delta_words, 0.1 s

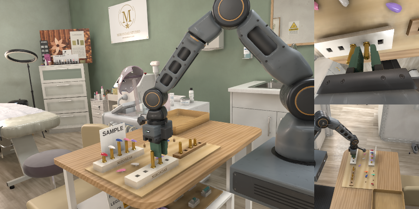R -10 316 774, 1 100 0, 67 -1 74, 20. Base. Camera 391, -1 19 98, 100 5 0

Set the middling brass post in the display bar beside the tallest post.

R right 1 up 9 away 1 open 6 B500500500
